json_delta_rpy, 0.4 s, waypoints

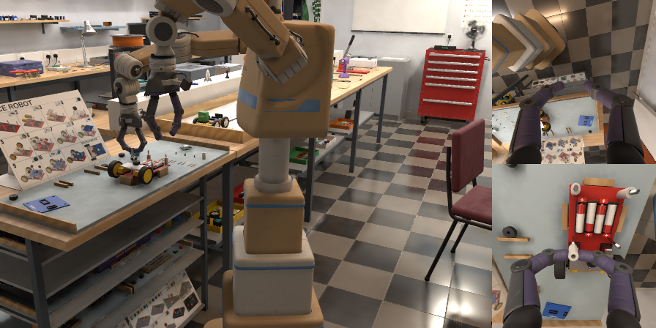R 483 -191 94, -3 0 -100, -87 50 3, 8, tips 0 -14 130, 0 11 130. L 308 309 301, 0 -1 -100, 63 78 0, 31, tips 0 24 146, 0 -23 147. Base. Camera 181 1412 588, -6 -95 -32, -100 6 2

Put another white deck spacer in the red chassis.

{"right": {"position": {"x": 0.0, "y": -0.4, "z": -7.3}, "grip": 0.00, "thumb": {"thumb_x": 0.0, "thumb_y": 4.7, "thumb_z": -2.5}, "index": {"index_x": 0.0, "index_y": -8.0, "index_z": -4.1}}, "left": {"position": {"x": -0.2, "y": 0.1, "z": 0.0}, "rotation": {"roll": 0.1, "pitch": 0.0, "yaw": 0.0}, "grip": 0.25, "thumb": {"thumb_x": 0.0, "thumb_y": 0.0, "thumb_z": 0.1}, "index": {"index_x": 0.0, "index_y": -0.4, "index_z": 0.3}}}
